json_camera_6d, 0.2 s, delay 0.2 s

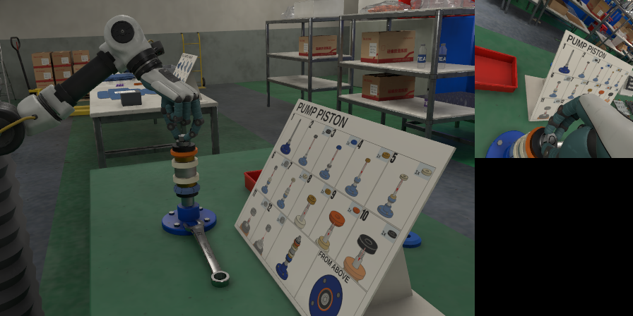R -114 -50 905, 3 96 29, 95 6 -30, 11, tips 17 35 123, 23 60 124, 6 61 124, -10 40 63, -21 39 57. Base. Camera 1209, -4 -96 -29
{"arm": {"position": [-0.114, -0.050, 0.905], "rotation": [0.300, -0.284, 0.910, 0.953, 0.062, -0.295], "gripper": 0.011, "thumb": [0.017, 0.035, 0.123], "index": [0.023, 0.060, 0.124], "middle": [0.006, 0.061, 0.124], "ring": [-0.010, 0.040, 0.063], "little": [-0.021, 0.039, 0.057]}, "base": [0.000, 0.000, 0.000]}

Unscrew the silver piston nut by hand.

{"arm": {"position": [-0.114, -0.050, 0.903], "rotation": [-0.536, -0.223, 0.815, 0.844, -0.180, 0.506], "gripper": 0.000, "thumb": [0.017, 0.056, 0.114], "index": [0.022, 0.051, 0.121], "middle": [0.005, 0.050, 0.120], "ring": [-0.010, 0.040, 0.059], "little": [-0.021, 0.040, 0.054]}, "base": [0.000, 0.000, 0.000]}
